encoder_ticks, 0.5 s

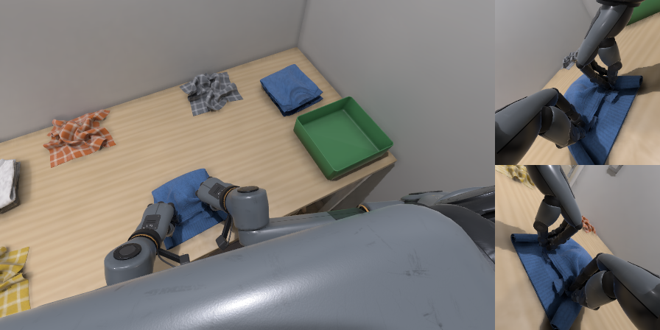R joints 9 40 -76 124 -16 -59 52, 330 24 26, 10 2 -99, 78 62 9, 0, tips 15 42 123, 24 54 125, 6 55 125, -13 50 121. L joints 7 71 -83 136 -32 -62 93, 303 142 31, 10 2 -100, -97 21 -9, 0, tips 16 -39 124, 24 -53 126, 6 -52 125, -13 -50 121. Torso joints 695. Base. Camera 111 -17 650, 44 -12 -89, -26 -96 0
2154,2499,1182,3461,1864,1372,2635,0,15,42,123,24,54,125,6,55,125,-13,50,121,2132,2860,1105,3596,1683,1346,3103,0,16,-39,124,24,-53,126,6,-52,125,-13,-50,121,695,0,0,2048

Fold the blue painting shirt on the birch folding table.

2182,2500,1183,3484,1971,1315,2618,35,17,23,123,26,76,124,6,74,123,-14,70,121,2150,2880,1109,3625,1796,1368,3073,34,17,-22,124,26,-76,124,6,-70,125,-15,-70,121,695,0,0,2048
